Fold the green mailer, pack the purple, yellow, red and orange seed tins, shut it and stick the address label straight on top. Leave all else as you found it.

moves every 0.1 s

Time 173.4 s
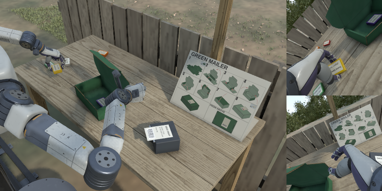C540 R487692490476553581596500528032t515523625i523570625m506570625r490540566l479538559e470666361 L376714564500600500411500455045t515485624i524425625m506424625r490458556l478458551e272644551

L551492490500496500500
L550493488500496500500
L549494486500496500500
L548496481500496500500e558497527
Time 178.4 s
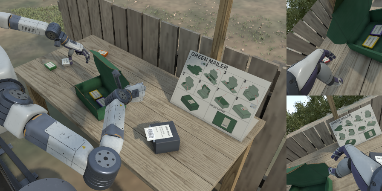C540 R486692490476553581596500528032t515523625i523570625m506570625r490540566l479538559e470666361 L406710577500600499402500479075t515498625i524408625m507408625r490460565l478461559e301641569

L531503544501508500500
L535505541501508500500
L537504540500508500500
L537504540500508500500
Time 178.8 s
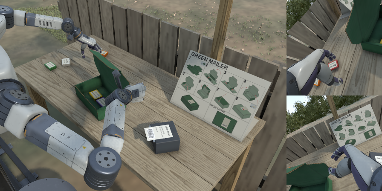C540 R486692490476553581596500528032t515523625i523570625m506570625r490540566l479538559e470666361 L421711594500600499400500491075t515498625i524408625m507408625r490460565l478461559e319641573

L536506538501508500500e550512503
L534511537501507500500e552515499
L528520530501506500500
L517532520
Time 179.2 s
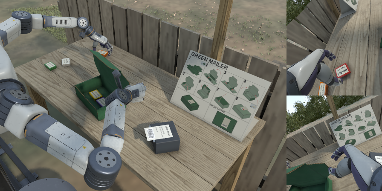C540 R487692490476553581596500528032t515523625i523570625m506570625r490540566l479538559e470666361 L435718608500600499400500501075t515498625i524408625m507408625r490460565l478461559e340648572

L507532510501501500500
L501516505
hold
hold
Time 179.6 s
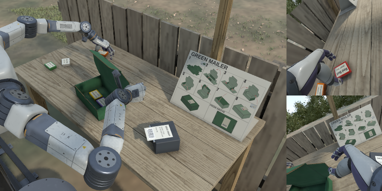C540 R486692490476553581596500528032t515523625i523570625m506570625r490540566l479538559e470666361 L436724610500600500400500501075t515498625i524408625m507408625r490460565l478461559e346654571

L500500499
L500507500
L499519500
L499527500
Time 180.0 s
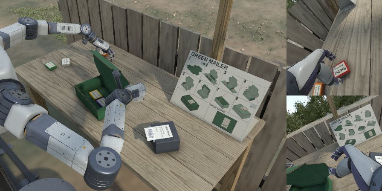C540 R487692490476553581596500528032t515523625i523570625m506570625r490540566l479538559e470666361 L436729609500600500400500501075t515498625i524408625m507408625r490460565l478461559e346656570

L500528500
L500522500
L500510500
hold
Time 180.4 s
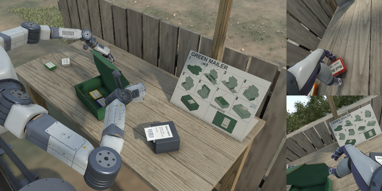C540 R487692490476553581596500528032t515523625i523570625m506570625r490540566l479538559e470666361 L436737610500600500400500501075t515498625i524408625m507408625r490460565l478461559e349662569

hold
hold
Lt500489500i500512500m500512500
hold
Lt499489500i500512500m500512500
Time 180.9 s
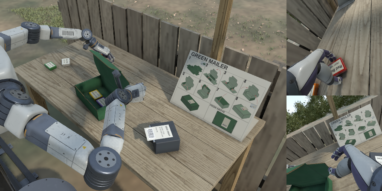C540 R487692490476553581596500528032t515523625i523570625m506570625r490540566l479538559e470666361 L436737610500600500400500501059t516491625i524417625m507417625r490460565l478461559e349662569

L500500500t499490500i500510500m500511500
Lt500491500i500505500m500505500
Lt500497500i500505500m500502500
Lt501496499i499502499m500502499
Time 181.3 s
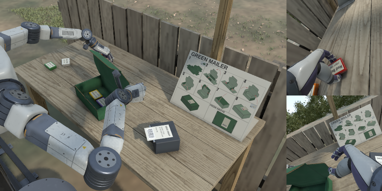C540 R487692490476553581596500528032t515523625i523570625m506570625r490540566l479538559e470666361 L436736610500600500400500501047t515486625i524424626m507423626r490460565l478461559e349662569

Lt501489498i499505499m499506498r500500497l501500498
Lt501483497i499508499m499508498
Ll501499497
Lt501482497i499510499m500510498r500500497
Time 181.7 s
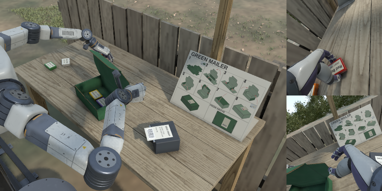C540 R487692490476553581596500528032t515523625i523570625m506570625r490540566l479538559e470666361 L436737610500600500400500501045t515484624i524424626m506424625r491460563l479460556e349662569

Ll500500498
Lr500500497l500500498
Lr499500497l500500498
hold
L500489500500499500500r500499497l500499498e496489503
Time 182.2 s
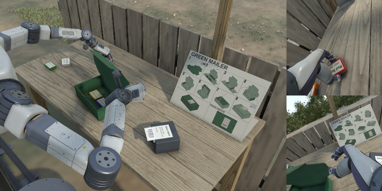C540 R487692490476553581596500528032t515523625i523570625m506570625r490540566l479538559e470666361 L436737610500600500400500501045t515485624i523425626m506425625r490460559l479460554e349662569

L500470500500496500500e489476507
L496455497500494500500e478466509
L490453489500493500500t500482497r499499499l500499498
L482461481500492500500
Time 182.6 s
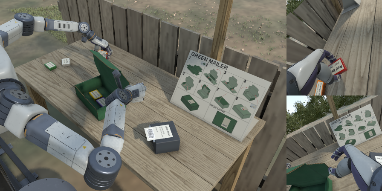C540 R487692490476553581596500528032t515523625i523570625m506570625r490540566l479538559e470665361 L434721608500600500400500494045t515485624i523425626m506425625r490459557l478459552e340649572

L474472472500492500500
L468483465499492500500r500498499
L465490461499493500500
L465494461499493500500e455488494
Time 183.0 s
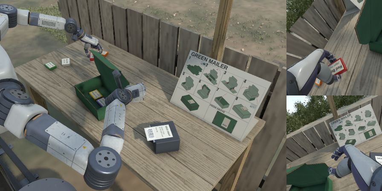C540 R487692490476553581596500528032t515523625i523570625m506570625r490540566l479538559e470666361 L421712594500600501402500482045t514485624i523425626m506424625r490457556l478458551e321640573

L465495461499493500500e457492492
L467495459499493500500
L469495457499493501500
L479496454499493501500
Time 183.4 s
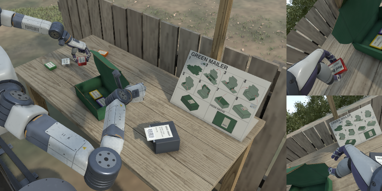C540 R487692490476553581596500528032t515523625i523570625m506570625r490540566l479538559e470666361 L406710577500600500404500472045t514485624i523425626m506424625r490457556l478458551e303639569

L492498450499493500500
L505499449500493500500
L513500449500493501500
L519500450499493501500e541497511
